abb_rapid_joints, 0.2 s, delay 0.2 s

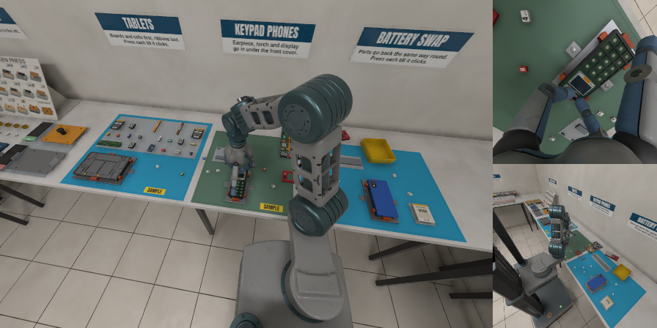R joints -3 -43 14 120 0 46 -41, 454 248 51, 0 0 -100, 5 100 0, 8, tips 0 -14 157, 124 0 139, 0 14 157, -124 0 138. Torso joints 581. Base. Camera 13 171 693, 59 6 -81, 11 -99 0
MoveAbsJ [-3.0,-43.4,14.5,119.9,0.1,45.6,-40.9], vmax, fine, tool0;
g_MoveTo 8.4;
Set_thumb [0.0,-13.6,157.4];
Set_index [123.5,0.0,138.6];
Set_middle [0.0,13.8,157.4];
Set_ring [-124.2,0.0,138.0];
Set_torso [580.6];
Set_base [0.0,0.0,0.0];

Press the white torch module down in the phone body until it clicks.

MoveAbsJ [-2.0,-43.5,12.7,120.9,0.1,46.4,-41.8], vmax, fine, tool0;
g_MoveTo 0.0;
Set_thumb [0.0,-9.1,157.6];
Set_index [123.8,0.0,138.4];
Set_middle [0.0,8.8,157.4];
Set_ring [-124.3,0.0,137.5];
